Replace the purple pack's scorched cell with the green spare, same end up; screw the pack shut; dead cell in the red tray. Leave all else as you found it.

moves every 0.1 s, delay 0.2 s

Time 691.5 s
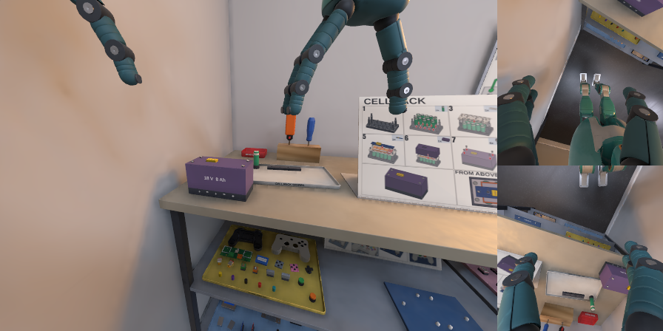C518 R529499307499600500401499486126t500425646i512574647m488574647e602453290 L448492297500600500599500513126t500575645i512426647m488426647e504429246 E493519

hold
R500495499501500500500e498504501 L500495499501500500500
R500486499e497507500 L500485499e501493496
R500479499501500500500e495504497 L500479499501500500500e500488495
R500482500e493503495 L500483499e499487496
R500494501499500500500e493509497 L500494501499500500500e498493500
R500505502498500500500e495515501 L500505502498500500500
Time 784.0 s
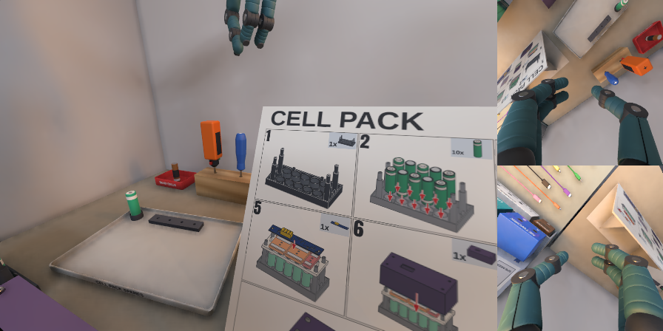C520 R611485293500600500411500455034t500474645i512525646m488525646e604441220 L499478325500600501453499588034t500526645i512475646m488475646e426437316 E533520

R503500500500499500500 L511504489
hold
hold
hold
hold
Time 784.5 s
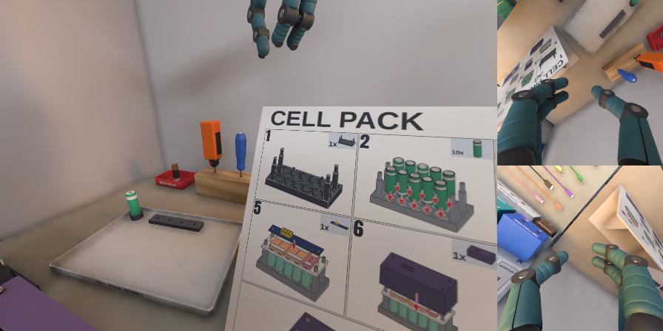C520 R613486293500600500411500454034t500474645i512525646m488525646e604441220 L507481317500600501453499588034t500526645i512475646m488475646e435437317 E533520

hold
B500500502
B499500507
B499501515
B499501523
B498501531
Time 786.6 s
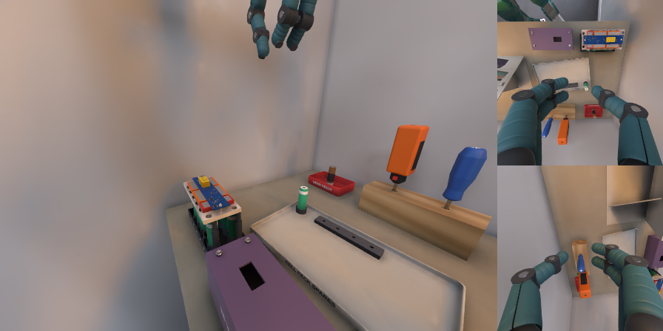C520 R613486293500600500411499454034t500474645i512525646m488525646e605441216 L507481317500600501453500588034t500526645i512475646m488475646e438437319 E533520

B494503578
B494503575
B495502571
B495502566
B495502561
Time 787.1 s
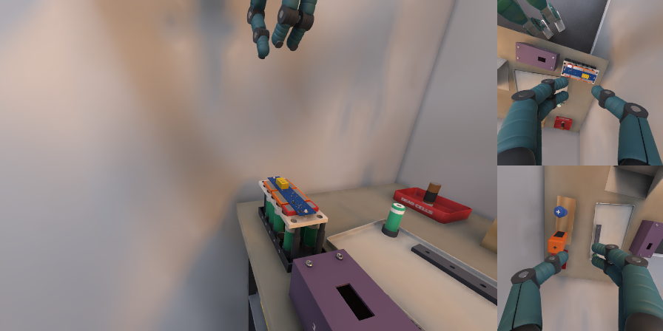C520 R613486293500600500411500454034t500474645i512525646m488525646e604441220 L507481317500600501453500588034t500526645i512475646m488475646e435437317 E533520

B496502556
B497501550
B497501543
B497501536
B498501529
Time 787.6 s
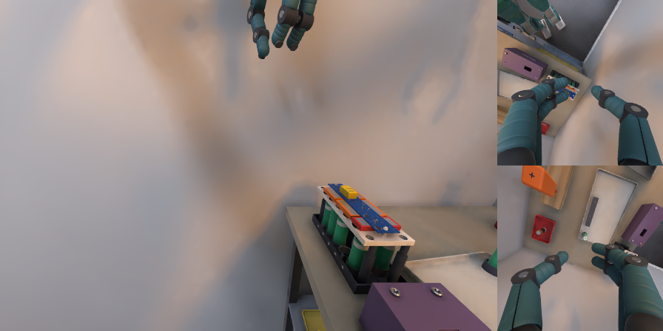C520 R613486293500600500411500454034t500474645i512525646m488525646e604441220 L507481317500600501453500588034t500526645i512475646m488475646e434437317 E533520

B499501521
B499501513
hold
hold
hold
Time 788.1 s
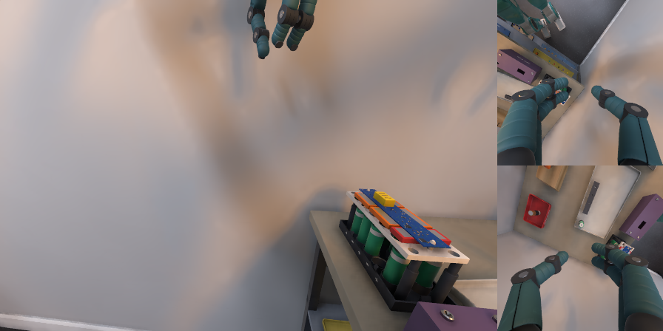C520 R613486293500600500411500454034t500474645i512525646m488525646e604441220 L507481317500600501453500588034t500526645i512475646m488475646e435437317 E533520

hold
hold
hold
hold
R500510499
R501521499
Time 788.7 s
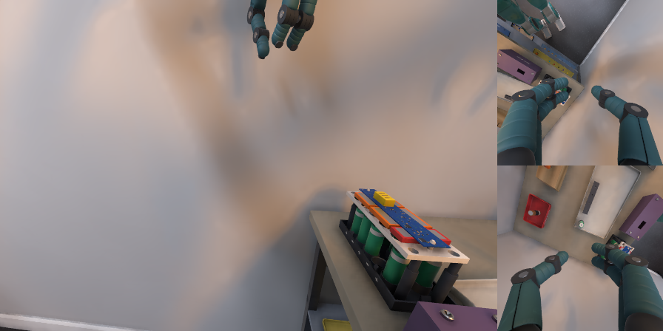C520 R613486293500600500411500454034t500474645i512525646m488525646e604441220 L507481317500600501453499588034t500526645i512475646m488475646e435437317 E533520

R501532498
R501540498500501500500
R501548497e509518493
R502552496500501500500e509519494
R502553496500501500500e508521495
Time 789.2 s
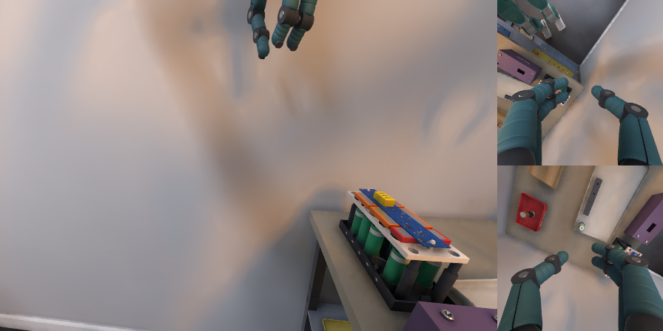C520 R613504292500600500411500455034t500474645i512525646m488525646e608449217 L507481317500600501453500588034t500526645i512475646m488475646e434437317 E533520

R501554497500501500500e507523498
R501548497e505521498
R501544497e504520499
R501535498e502515500
R500526498500501500500
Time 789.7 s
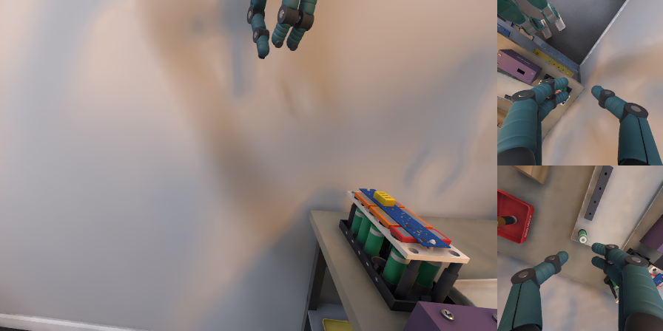C520 R614529290500600500410500456034t500474645i512525646m488525646e611458216 L507481317500600501453499588034t500526645i512475646m488475646e434437317 E533520

R500512500
hold
hold
hold
hold
R498507501
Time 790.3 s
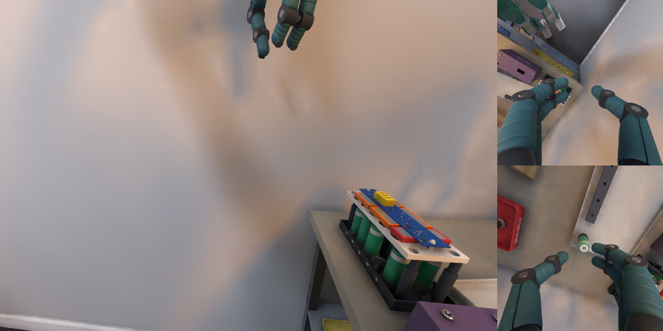C520 R614538290500600500410500457034t500474645i512525646m488525646e612463216 L507481317500600501453499588034t500526645i512475646m488475646e435437317 E533520

R495515502
R495520502
R497519502
R499518501
R500516500
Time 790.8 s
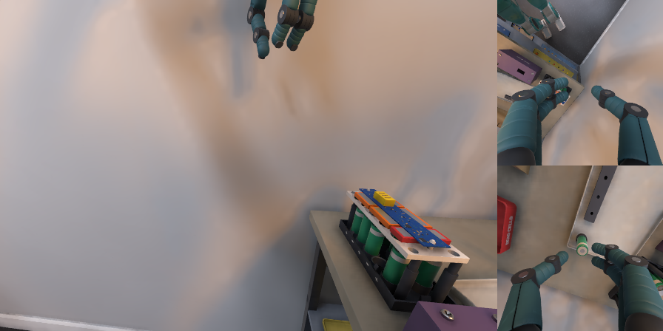C520 R612544291500600500410500457034t500474645i512525646m488525646e611466217 L507481317500600501453500588034t500526645i512475646m488475646e435437318 E533520

R500509500
R500503500
hold
hold
Rt500507500i500492500m500492500 L501499498500501497500t500498500i500501500m500501500
Rt500511500i500488500m500488500 L502498497500502493500t500493498i500504499m500504499
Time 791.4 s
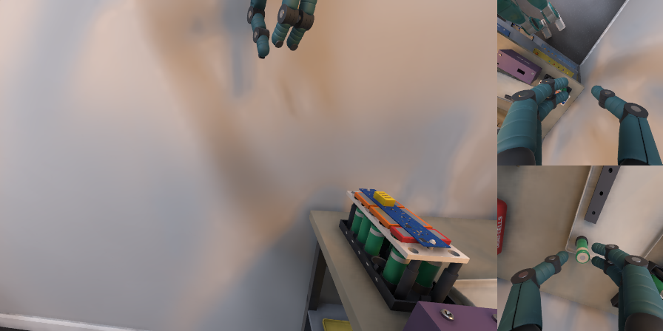C520 R612550291500600500410500457034t500474645i512525646m488525646e611470218 L507481317500600501453499588034t500526645i512475646m488475646e435437317 E533520

Rt500511500i500488500m500488500 L502498496499503488500t500497499i500501500m500501500
Rt500502500i500498500m500498500 L502498495498504485500t500501500
Rt500508498i500494498m500494498 L502498494498505483500m500499501
Rt500515493i500488495m500488495 L502498494497506480500t500503501
Rt500520490i500484493m500484493 L502498494496506479500
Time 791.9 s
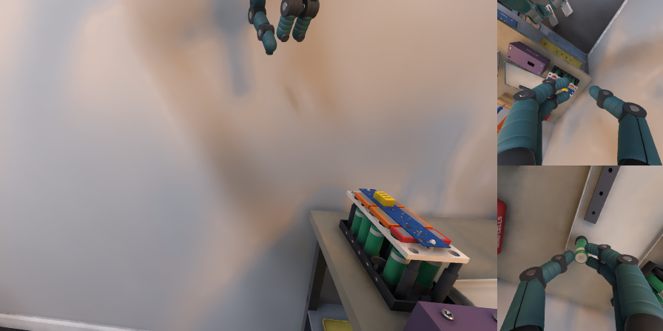C520 R612550291500600500410500457015t500483645i512515647m488515647e611470218 L509479315522597499459510591030t500524645i512476646m488476646e424440317 E533520

Rt500518491 L502498494496506478500
Rt500518492i500485494m500484494 L502498495496507478500
R500498500 L502499495495507478500
R500488500 L502499495494507478500
R499475500 L502499496494507478500
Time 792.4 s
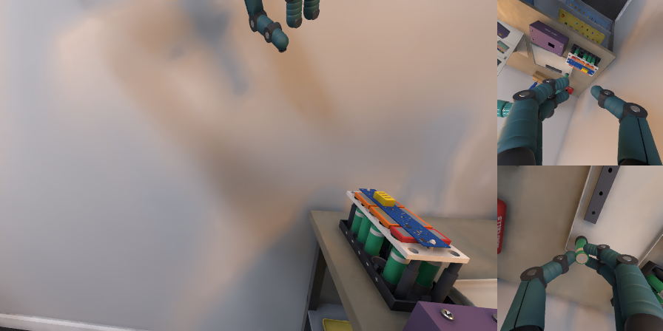C520 R612550291500600500410500457010t500486644i512513646m488514646e611470218 L511478311558580488479529593032t500525645i512476646m488476647e405448313 E533520

R491462500504498501500e504478489 L502499496493506478500
R482455499508495503500e507474480 L503500495492506479500
R472452498511493506500e508476473 L503499495492507479500
R464454497513493508500 L503499496492507479500
R460454497516492510500 L503498496492506478500e492518498
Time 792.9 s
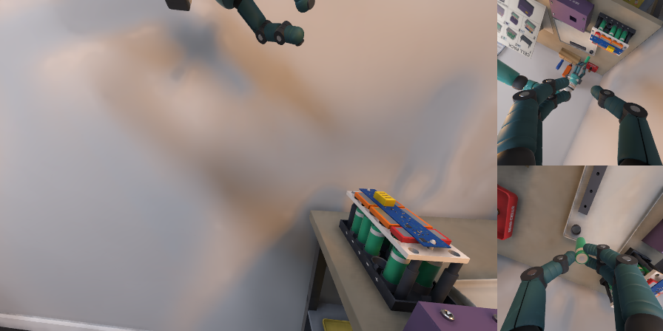C520 R605530291495599510413500451010t500486644i512513646m488513646e614459210 L512477309582550472504544590032t500525645i512476646m488476647e393455308 E533520

R459455497517490511500 L503499496491506478500
R458455497517489512500 L504498495491506479500
R458457498517489513500 L504499496491506480500
R458457498518489515500e503497478 L504498496490506479500
R459458498517489516500 L504498495490506479500
